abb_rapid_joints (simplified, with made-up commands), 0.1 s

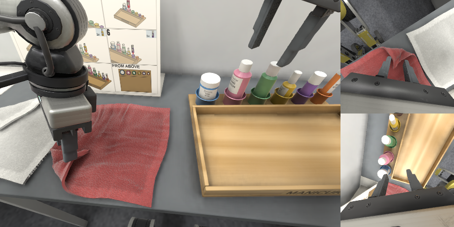R joints 122 38 -86 105 -65 103 -54, 382 -131 192, 11 1 -99, -82 -57 -10, 49. L joints 137 44 -125 134 -54 89 29, 246 212 56, -26 26 -93, 69 72 0, 34. Torso joints 228. Base. Head 6 47. Camera 119 8 301, 68 7 -73, 10 -99 0
T_ROB_R: MoveAbsJ [121.7,38.1,-85.7,105.1,-64.9,102.9,-53.9], v10, fine, tool0;
T_ROB_R: g_MoveTo 49.5;
T_ROB_L: MoveAbsJ [137.4,44.3,-124.7,133.7,-53.8,89.2,28.9], v10, fine, tool0;
T_ROB_L: g_MoveTo 33.7;
Set_torso [228.2];
Set_base [0.0,0.0,0.0];
Set_head [5.7,47.0];

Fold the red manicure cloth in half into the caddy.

T_ROB_L: MoveAbsJ [137.9,44.4,-124.2,133.3,-52.8,90.1,28.5], v60, fine, tool0;
Set_head [5.6,46.9];
